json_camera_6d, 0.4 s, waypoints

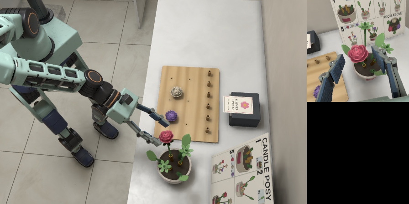R 20 100 1027, 79 57 23, -35 73 -59, 70. Camera 1162, -7 -48 -87
{"arm": {"position": [0.020, 0.100, 1.027], "rotation": [0.508, -0.388, -0.769, -0.346, 0.725, -0.595], "gripper": 0.070}}

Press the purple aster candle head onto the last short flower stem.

{"arm": {"position": [0.006, 0.061, 1.064], "rotation": [0.554, -0.357, -0.752, -0.278, 0.772, -0.571], "gripper": 0.070}}
